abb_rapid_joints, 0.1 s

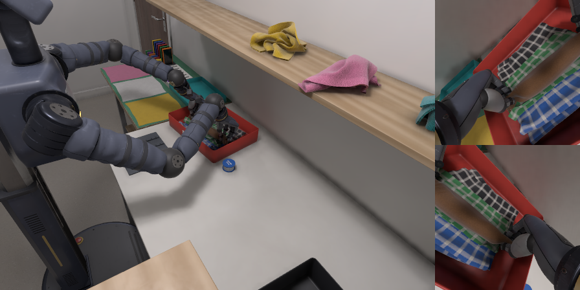R joints 50 6 -44 68 27 -77 20, 645 -31 846, -15 -5 -99, 94 30 -16, 2, tips 15 35 125, 22 52 126, 2 52 126, -12 48 122, -27 49 109. L joints 77 40 -96 89 54 -61 64, 607 188 845, -15 -1 -99, -99 -5 15, 1, tips 17 -35 125, 21 -53 126, 1 -50 126, -13 -47 122, -27 -49 109. Torso joints 696. Base. Camera 154 -889 1588, 37 69 -62, 89 -47 1
T_ROB_R: MoveAbsJ [50.4,6.0,-43.8,68.0,27.1,-77.5,20.5], vmax, fine, tool0;
T_ROB_R: g_MoveTo 1.7;
T_ROB_R: Set_thumb [15.4,35.3,124.9];
T_ROB_R: Set_index [21.9,51.9,125.8];
T_ROB_R: Set_middle [1.9,52.2,125.6];
T_ROB_R: Set_ring [-12.2,48.2,121.8];
T_ROB_R: Set_little [-27.2,48.9,108.7];
T_ROB_L: MoveAbsJ [76.7,39.6,-95.7,89.1,53.6,-61.2,64.2], vmax, fine, tool0;
T_ROB_L: g_MoveTo 1.2;
T_ROB_L: Set_thumb [16.7,-35.4,125.1];
T_ROB_L: Set_index [20.8,-53.2,126.5];
T_ROB_L: Set_middle [1.5,-50.0,126.0];
T_ROB_L: Set_ring [-12.5,-47.5,122.0];
T_ROB_L: Set_little [-27.2,-49.3,108.7];
Set_torso [696.0];
Set_base [0.0,0.0,0.0];

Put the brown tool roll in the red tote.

T_ROB_R: MoveAbsJ [50.8,5.7,-43.7,67.0,27.5,-77.6,20.1], vmax, fine, tool0;
T_ROB_R: g_MoveTo 0.0;
T_ROB_R: Set_thumb [20.3,75.0,104.2];
T_ROB_R: Set_index [18.5,30.1,114.7];
T_ROB_R: Set_middle [5.1,41.1,120.0];
T_ROB_R: Set_ring [-12.0,47.3,121.5];
T_ROB_R: Set_little [-27.1,48.8,108.8];
T_ROB_L: MoveAbsJ [76.8,39.2,-95.5,88.2,54.8,-61.4,63.3], vmax, fine, tool0;
T_ROB_L: g_MoveTo 0.0;
T_ROB_L: Set_thumb [20.4,-75.6,103.8];
T_ROB_L: Set_index [19.1,-29.1,115.3];
T_ROB_L: Set_middle [5.4,-37.3,119.1];
T_ROB_L: Set_ring [-12.5,-47.2,121.9];
